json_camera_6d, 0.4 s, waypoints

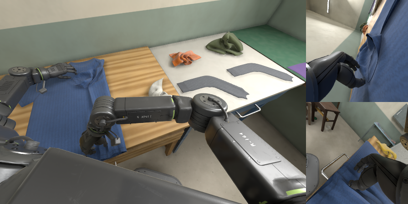R -205 174 449, 5 56 83, -89 41 -22, 30, tips 13 18 104, 18 60 105, 3 61 105, -11 61 103, -23 62 92. L -467 -156 682, 12 0 99, -82 57 10, 31, tips 12 -17 105, 18 -60 105, 3 -60 105, -10 -61 102, -24 -63 92. Base. Head 14 54. Camera 639, 0 -58 -82
{"right": {"position": [-0.205, 0.174, 0.449], "rotation": [0.461, 0.723, -0.514, -0.886, 0.409, -0.220], "gripper": 0.030, "thumb": [0.013, 0.018, 0.104], "index": [0.018, 0.060, 0.105], "middle": [0.003, 0.061, 0.105], "ring": [-0.011, 0.061, 0.103], "little": [-0.023, 0.062, 0.092]}, "left": {"position": [-0.467, -0.156, 0.682], "rotation": [0.566, 0.822, -0.064, -0.816, 0.569, 0.097], "gripper": 0.031, "thumb": [0.012, -0.017, 0.105], "index": [0.018, -0.060, 0.105], "middle": [0.003, -0.060, 0.105], "ring": [-0.010, -0.061, 0.102], "little": [-0.024, -0.063, 0.092]}, "base": [0.000, 0.000, 0.000], "head": [0.251, 0.951]}

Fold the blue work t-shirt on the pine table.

{"right": {"position": [-0.215, 0.128, 0.408], "rotation": [0.461, 0.726, -0.510, -0.887, 0.373, -0.271], "gripper": 0.031, "thumb": [0.013, 0.018, 0.104], "index": [0.018, 0.060, 0.105], "middle": [0.004, 0.062, 0.105], "ring": [-0.011, 0.061, 0.103], "little": [-0.024, 0.062, 0.092]}, "left": {"position": [-0.474, -0.190, 0.620], "rotation": [0.563, 0.824, -0.063, -0.827, 0.563, -0.019], "gripper": 0.031, "thumb": [0.012, -0.018, 0.105], "index": [0.017, -0.060, 0.105], "middle": [0.003, -0.060, 0.105], "ring": [-0.010, -0.061, 0.102], "little": [-0.024, -0.063, 0.092]}, "base": [0.000, 0.000, 0.000], "head": [0.251, 0.951]}
